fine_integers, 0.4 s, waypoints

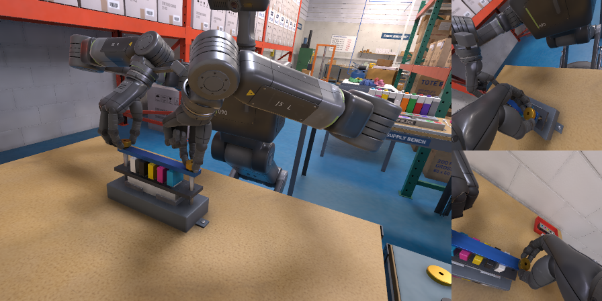R 484 -104 940, 0 1 -100, 98 -18 -1, 19, tips 15 30 124, 24 64 125, 6 64 125, -10 41 57, -22 41 51. L 488 84 941, 0 0 -100, 60 80 0, 19, tips 15 -30 124, 24 -64 125, 6 -64 125, -10 -42 57, -22 -42 51. Base. Camera 884 333 1161, -84 -38 -38, -44 89 9
48447,-10402,93968,-24064,-20046,-43,1918,1521,2950,12428,2414,6365,12525,563,6370,12494,-968,4148,5656,-2184,4146,5124,48834,8443,94095,9877,29817,18,1922,1492,-2966,12387,2355,-6402,12474,621,-6374,12462,-1026,-4156,5684,-2192,-4192,5148,0,0,0

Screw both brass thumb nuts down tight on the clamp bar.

48496,-10413,94025,-26891,-16261,55,477,1824,4953,11828,2249,5410,12239,563,5472,12195,-1052,4216,5584,-2153,4150,5107,48810,8395,94161,14181,28038,6,480,1549,-5161,11594,2170,-5217,12085,597,-5310,12043,-954,-4104,5743,-2135,-4102,5189,-15,-16,1
